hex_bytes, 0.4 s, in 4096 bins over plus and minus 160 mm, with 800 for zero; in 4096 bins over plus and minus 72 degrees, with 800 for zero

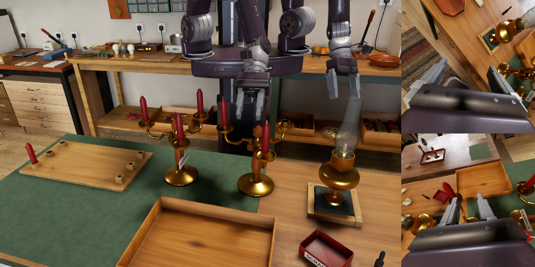R 112 353 723, -22 59 -78, -96 2 28, 42. L 461 398 920, 1 83 -55, -90 -24 -38, 94. Base. Camera 633, -3 49 87, 100 5 0

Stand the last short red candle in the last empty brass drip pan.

969CB66BA74E80287F8DF7FD8047FD800800800000800800800
